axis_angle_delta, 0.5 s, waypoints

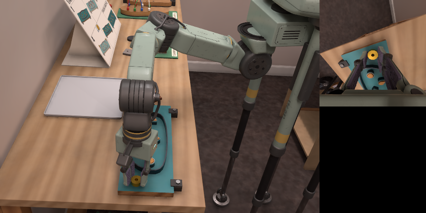R 667 390 47, -1 1 -100, 87 -50 -1, 26. Base. Camera 740 935 687, -17 -78 -60, -98 17 6

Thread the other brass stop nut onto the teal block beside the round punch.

position: -0.1 0.0 -0.2; rotation: 0.00 0.00 -1.00 67.5; gripper: 1.8
base: 0.0 0.0 0.0
